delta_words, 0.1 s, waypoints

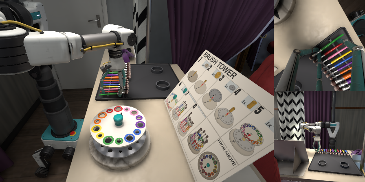R -93 438 629, 0 100 0, -43 0 90, 51, tips 0 -9 200, 68 39 200, -7 4 200. Base. Camera 466, 0 56 83, 100 0 0

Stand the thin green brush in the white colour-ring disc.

R left 20 up 40 cw 1 close 11t500501500i485492500m500500500 B500500500
